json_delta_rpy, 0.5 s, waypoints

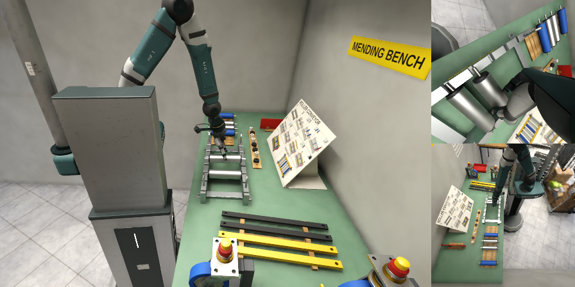R 106 -360 98, -55 -27 -79, 84 -16 -52, 20, tips 14 22 124, 14 70 125, 7 44 63. Base. Camera -685 -222 654, 85 -10 -52, -10 -99 2

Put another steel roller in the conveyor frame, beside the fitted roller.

{"arm": {"position": {"x": 0.3, "y": -0.9, "z": -16.9}, "rotation": {"roll": 0.4, "pitch": 0.3, "yaw": 0.5}, "grip": 0.05, "thumb": {"thumb_x": 1.3, "thumb_y": 23.9, "thumb_z": -6.9}, "index": {"index_x": 4.0, "index_y": -25.1, "index_z": -7.9}, "middle": {"middle_x": 0.0, "middle_y": 0.0, "middle_z": -0.1}}}
